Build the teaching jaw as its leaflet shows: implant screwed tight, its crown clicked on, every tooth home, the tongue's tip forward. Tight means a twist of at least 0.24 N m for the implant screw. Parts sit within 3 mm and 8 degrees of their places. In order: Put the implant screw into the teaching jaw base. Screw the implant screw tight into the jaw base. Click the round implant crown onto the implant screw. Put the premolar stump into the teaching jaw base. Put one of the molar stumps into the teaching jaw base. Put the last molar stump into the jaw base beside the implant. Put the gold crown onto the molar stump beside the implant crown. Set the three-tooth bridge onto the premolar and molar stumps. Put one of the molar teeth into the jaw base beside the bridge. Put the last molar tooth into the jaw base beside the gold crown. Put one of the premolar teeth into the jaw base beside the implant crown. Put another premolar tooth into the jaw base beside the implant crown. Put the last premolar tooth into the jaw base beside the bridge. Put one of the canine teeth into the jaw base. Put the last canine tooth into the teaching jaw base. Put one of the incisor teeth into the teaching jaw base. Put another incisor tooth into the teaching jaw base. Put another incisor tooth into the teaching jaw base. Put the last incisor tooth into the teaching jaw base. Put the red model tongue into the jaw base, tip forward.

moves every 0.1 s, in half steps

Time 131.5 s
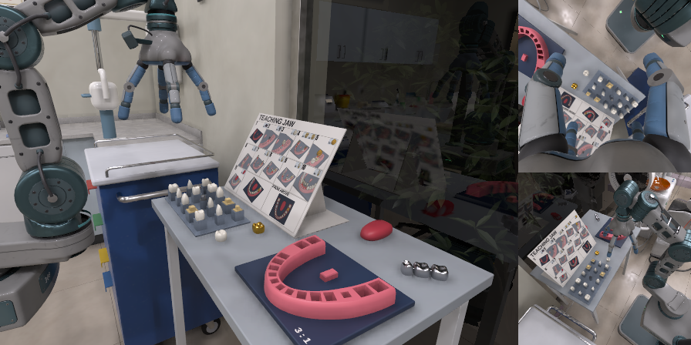C517 R448515418500600500460500592160t500407658i593500658m500593658r407500658e392483386

hold
R500494500
R500480500e500482500
R500464500e500464500
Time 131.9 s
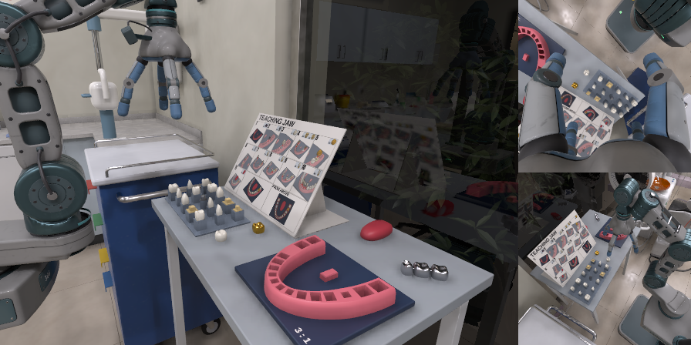C517 R448512418500600500460500592160t500407658i593500658m500593658r407500658e393482386

R500452500e501454502
R500450500e504456502
R500452500e503458501
R500462500e499458498
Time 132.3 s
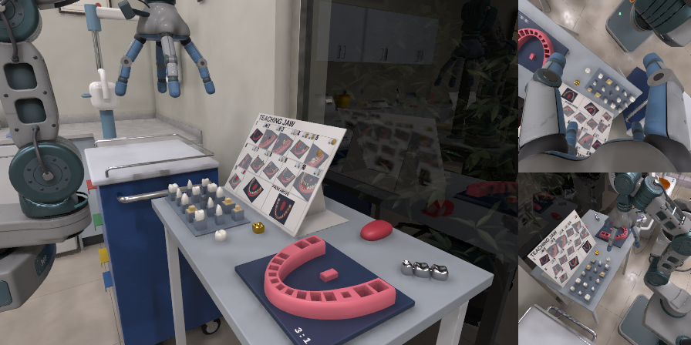C517 R448502418500600500460500592160t500407658i593500658m500593658r407500658e393473386

R500480500e494466497
hold
R500500500
hold
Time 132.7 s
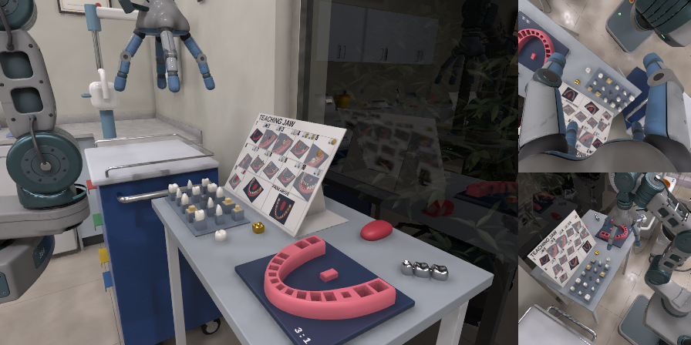C517 R448501418500600500460500592160t500407658i593500658m500593658r407500658e392469386

hold
hold
B500500499
B500500493
B500500482
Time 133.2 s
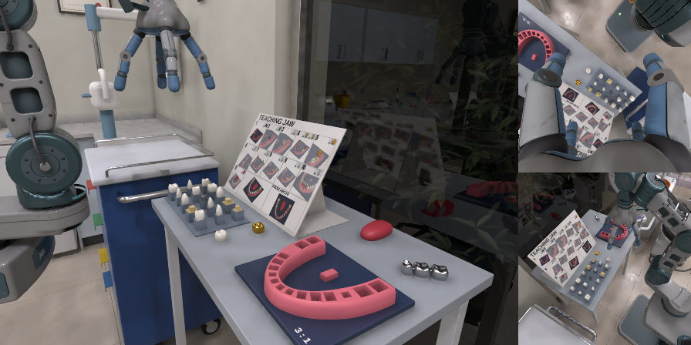C517 R448501418500600500461500592160t500407658i593500658m500593658r407500658e392469385

B501500470
R501500497 B501500460
B501500451
R501500497 B501500442
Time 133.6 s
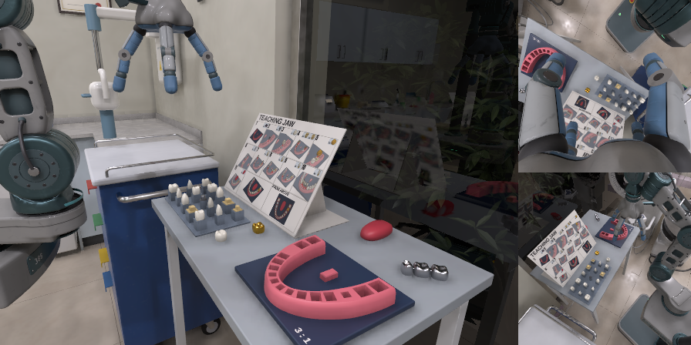C517 R453501403500600500474500596160t500407658i593500658m500593658r407500658e394469380

B501500435
B501500430
R499498498 B501500426
B501500423
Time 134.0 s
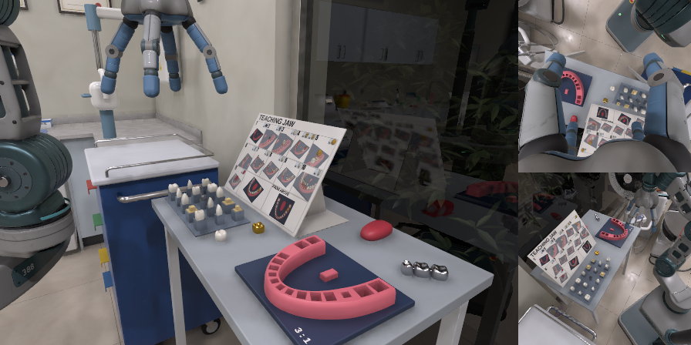C517 R457501378500600500495500600160t500407658i593500658m500593658r407500658e394469369

B501500422
B501500422
R500500500 B502500424
B502500428
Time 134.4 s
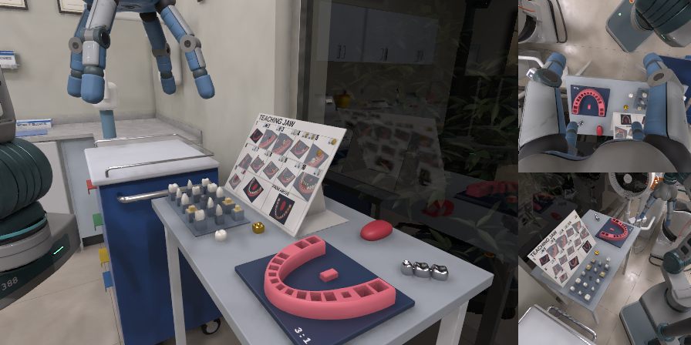C517 R456501351500600500519500598160t500407658i593500658m500593658r407500658e392469357

B501500434
B501500441
B501500448
R501500502 B501500457
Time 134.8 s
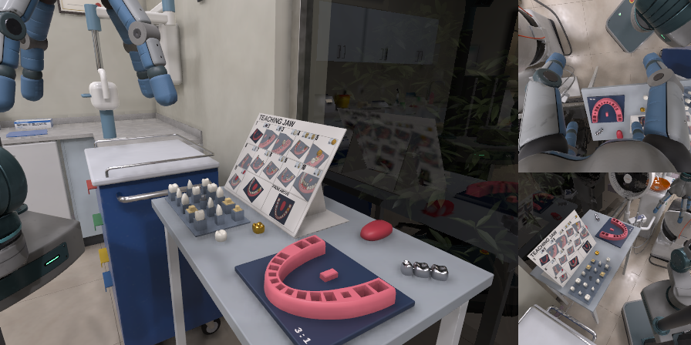C517 R451501332500600500536500593160t500407658i593500658m500593658r407500658e389469348

B500500467
B500500479
R501500502 B500500489
B504500497
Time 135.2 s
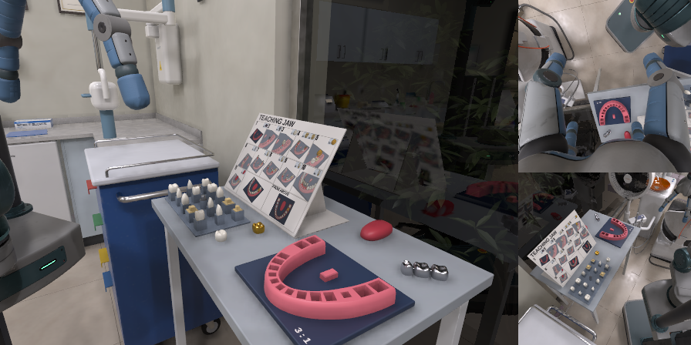C517 R448501326500600500541500591160t500407658i593500658m500593658r407500658e387469345

R501500502 B514500500
B526500500
B538500498
B548500497
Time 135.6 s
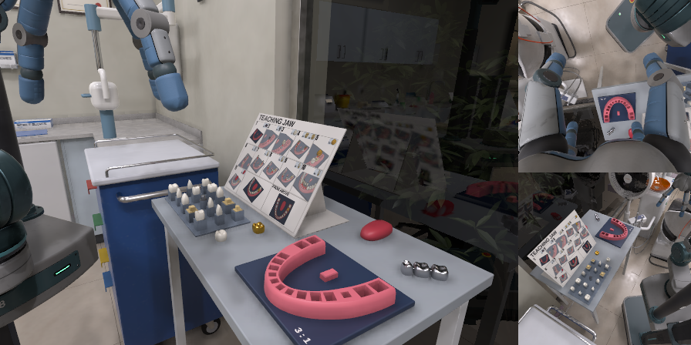C517 R460501320500600500541500591160t500407658i593500658m500593658r407500658e396469340

B556500496
B560500496
B561500496
B560500496
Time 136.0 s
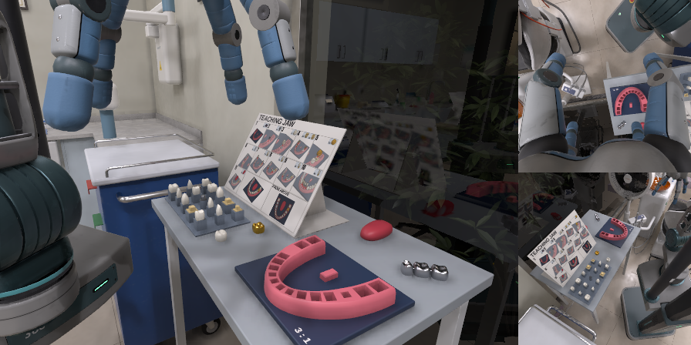C517 R484501308500600500542500591160t500407658i593500658m500593658r407500658e420469329

B555500496
B547500496
B537500497
B526500499
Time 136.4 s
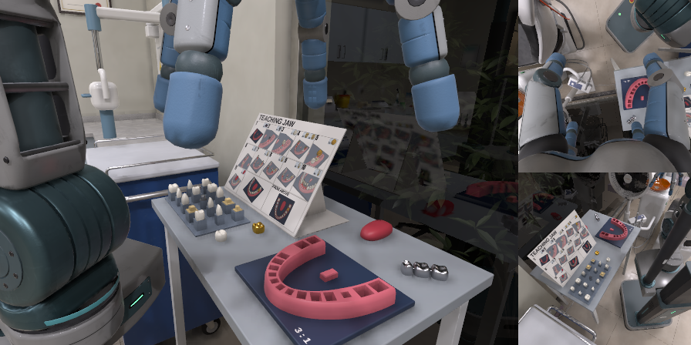C517 R501501299500600500543500590160t500407658i593500658m500593658r407500658e438469320

B513500500
B503500504
B499500512
B499500523
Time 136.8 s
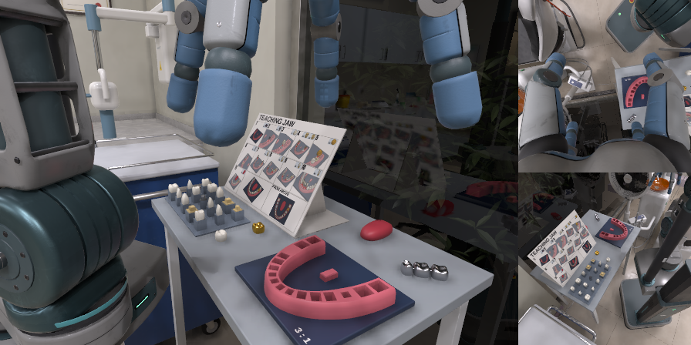C517 R503501300500600500541500591160t500407658i593500658m500593658r407500658e442469319

B500500533
R501500502 B500500541
B500500549
B500500557
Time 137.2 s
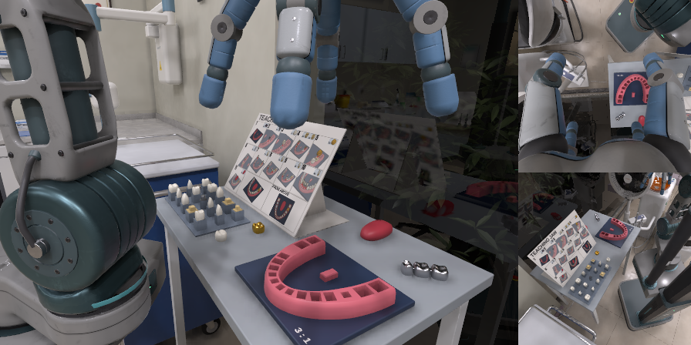C517 R509501315500600500529500596160t500407658i593500658m500593658r407500658e445469324

R501500502 B500500564
B500500569
B500500573
B500500577
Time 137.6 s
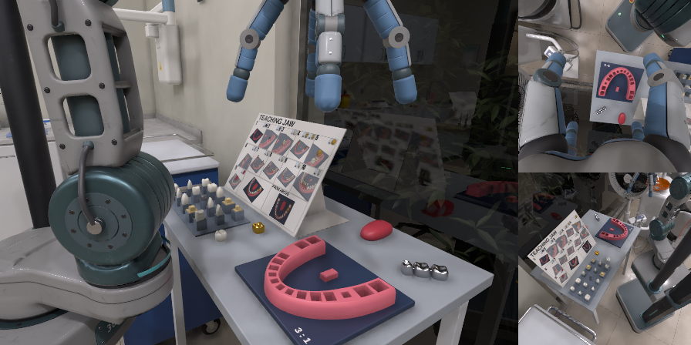C517 R513501339500600500508500600160t500407658i593500658m500593658r407500658e449469334

B500500579
B500500579
B500500579
B500500577
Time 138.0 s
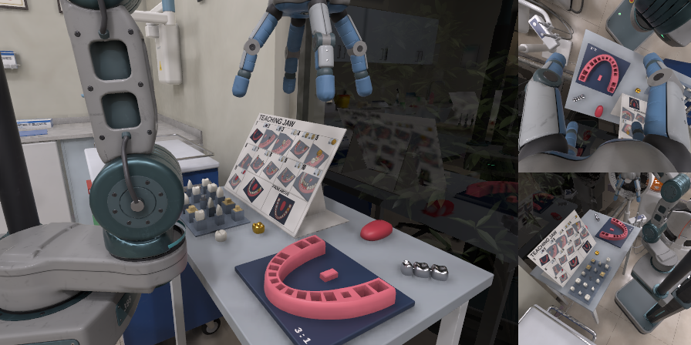C517 R512501367500600500483500599160t500407658i593500658m500593658r407500658e451469347

B500500574
B500500569
B500500564
B500500557
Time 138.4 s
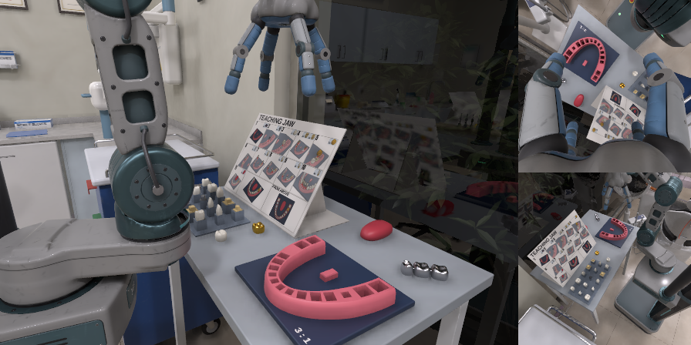C517 R506501390500600500463500593160t500407658i593500658m500593658r407500658e450469358

B500500549
B500500540
B500500531
B500500522
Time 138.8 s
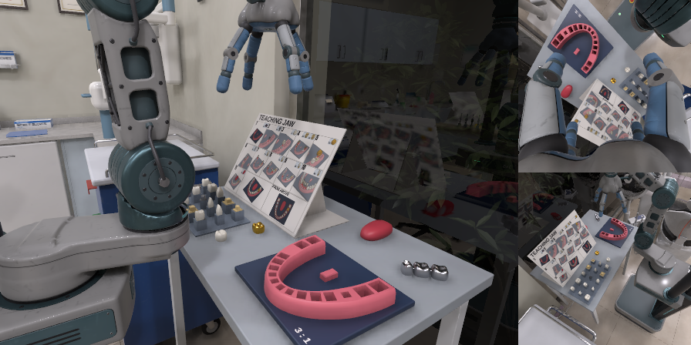C517 R501501402500600500453500588160t500407658i593500658m500593658r407500658e449469364

R501500497 B500500512
hold
hold
hold
hold
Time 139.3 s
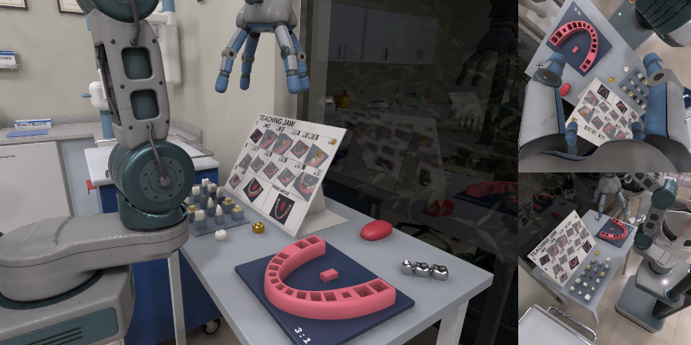C517 R500501403500600500452500588160t500407658i593500658m500593658r407500658e448469365

R492512509500506500500t500511500i490500500m500490500r510500500 B500500500
R484524521500512500500t500512500i488500500m500488500r512500500
R473540537500520500500t500511500i489500500m500489500r511500500
R465552548500526500500t500510499i490500499m500490499r510500499
